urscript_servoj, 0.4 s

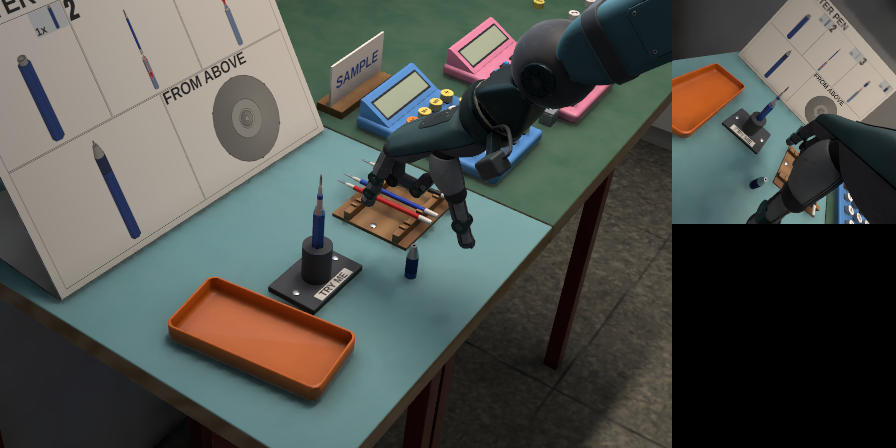R joints -3 -1 134 12 0, 481 38 86, -3 0 -100, 100 5 -3, 70, tips 15 -11 124, 16 105 124, 6 44 78. Torso joints 489. Camera 70 752 735, 45 -63 -63, -79 -61 5
servoj([-0.0534, -0.0179, 2.3414, 0.2069, 0.0009])
rq_move(68)
set_thumb([0.015, -0.011, 0.124])
set_index([0.016, 0.105, 0.124])
set_middle([0.006, 0.044, 0.078])
set_torso([0.489])

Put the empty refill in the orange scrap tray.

servoj([-0.0538, -0.0230, 2.3397, 0.2081, 0.0321])
rq_move(102)
set_thumb([0.015, -0.001, 0.124])
set_index([0.016, 0.089, 0.126])
set_middle([0.006, 0.044, 0.075])
